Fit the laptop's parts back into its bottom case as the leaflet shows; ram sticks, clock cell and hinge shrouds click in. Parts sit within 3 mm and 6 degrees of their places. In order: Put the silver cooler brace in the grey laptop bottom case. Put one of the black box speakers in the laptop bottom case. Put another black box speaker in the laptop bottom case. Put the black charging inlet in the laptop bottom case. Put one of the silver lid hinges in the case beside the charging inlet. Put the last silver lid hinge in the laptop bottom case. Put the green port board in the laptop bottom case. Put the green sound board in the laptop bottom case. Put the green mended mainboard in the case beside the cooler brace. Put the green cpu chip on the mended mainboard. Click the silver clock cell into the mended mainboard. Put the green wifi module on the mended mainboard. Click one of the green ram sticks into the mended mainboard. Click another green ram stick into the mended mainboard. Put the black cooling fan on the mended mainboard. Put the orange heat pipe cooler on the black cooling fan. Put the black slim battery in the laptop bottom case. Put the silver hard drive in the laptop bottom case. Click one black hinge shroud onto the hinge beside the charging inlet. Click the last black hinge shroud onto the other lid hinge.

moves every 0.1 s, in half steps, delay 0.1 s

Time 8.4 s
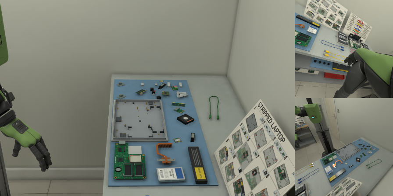C529 R419687482500600500594500465096t515488623i521606624m504606625r487607622e383573461

hold
Rm500498500
Ri498500500m500481499r500489501
Ri496500500m500456485r500458494
Ri495500500m502445462r502437467
Rm502460457r503450448
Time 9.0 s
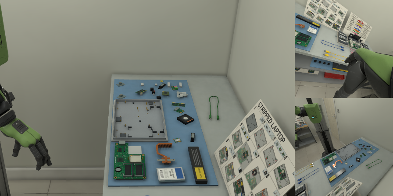C529 R419687482500600500594500465080t515488623i517606624m504560609r488562613e383573461

Ri498500500m502483470r502479458
Rr501496480
Rm500499494r500499493
Rm500500495r500500495
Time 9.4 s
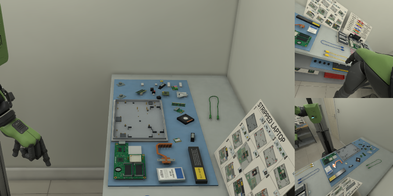C529 R419687482500600500594500465072t515488623i515605624m506544579r490539571e383573461

Rr500501496 B500500503
B500500510
B500500520
R502500502 B500500530
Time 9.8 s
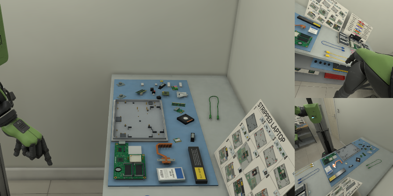C529 R421687484500600500595500468072t515488623i515605624m506544574r490540566e386573462

B500500540
R502500502 B500500549
B500500557
B500500564
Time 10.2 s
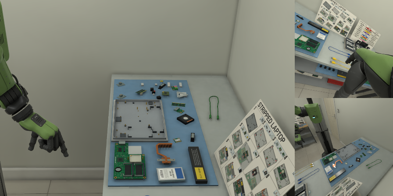C529 R433687496500600500598500481072t515488623i515605624m506544574r490540566e402573469

R502500502 B500500570
B500500575
B500500579
B500500582
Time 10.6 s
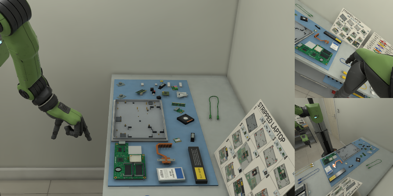C529 R448687517500600500600500503072t515488623i515606624m506544574r490540566e423572485

B500500583
B500500583
B500500582
B500500579
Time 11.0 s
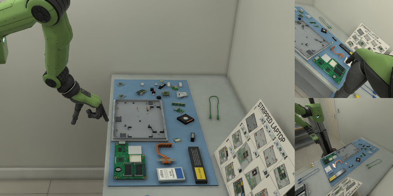C529 R458687541500600500597500524072t515488623i515606624m506544574r490540566e438572501

B500500576
B500500571
B500500564
B500500557
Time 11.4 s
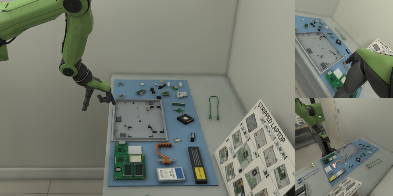C529 R463687569500600500589500546072t515488623i515606624m506544574r490540566e454572529

B500500550
B500500540
R500498498 B500500530
B500500521
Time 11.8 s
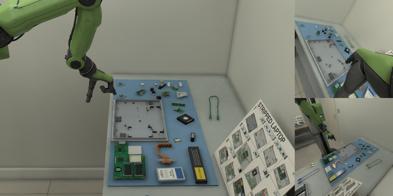C529 R462687584500600500582500557072t515488623i515606624m506544574r490540566e459572543

B500500511
R498500498 B502500507
B508500513
B516500526
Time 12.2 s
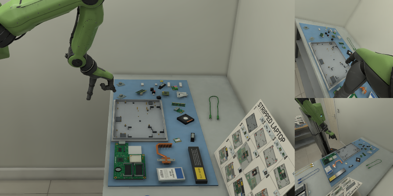C529 R462687587500600500581500559072t515488623i515606624m506544574r490540566e460573545

B523501540
B530501553
R504502506 B536502562
B540503570
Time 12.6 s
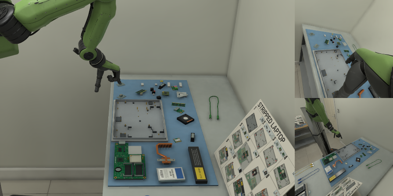C529 R469687613500600500571500571072t515488623i515606624m506544574r490540566e473573572

R500500504 B543503575
B544503575
B545503575
B543503574
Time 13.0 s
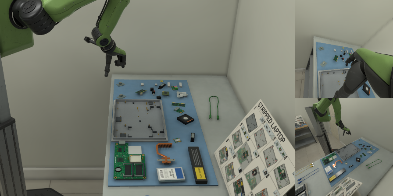C529 R471687647500600500556500583072t515488623i515606624m506544574r490540566e482572603

B539503568
B535502560
B530502549
B523501538
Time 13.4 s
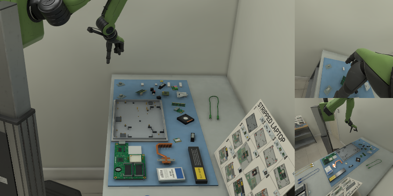C529 R466687685500600500537500593072t515488623i515606624m506544574r490540566e486572649

B515501526
R500498494 B507501512
R500498492
hold
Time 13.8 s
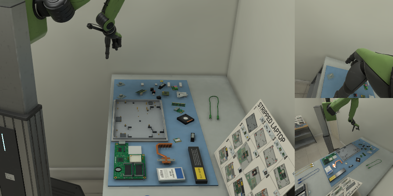C529 R464687692500600500533500595072t515488623i515606624m506544574r490540566e486573657

hold
hold
hold
hold
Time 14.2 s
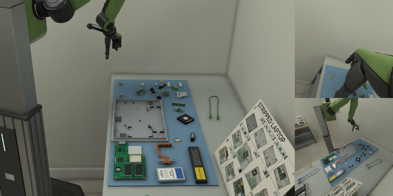C529 R464687692500600500533500595072t515488623i515606624m506544574r490540566e486573657

hold
R524502493504504508500t500502501i500498501 B500500500
R549506490509508514500t500510502i500490502
R567512483515518515500t500512501i500488501
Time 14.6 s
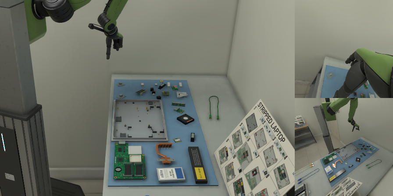C529 R468687692495600503535499594067t515490624i515601625m506544574r490540566e494577644

R571518477517526513500t500513501i500489500
R573522476520530509500
R575522478522532507500i500491499
R579526476524536503500t500503498i500488500
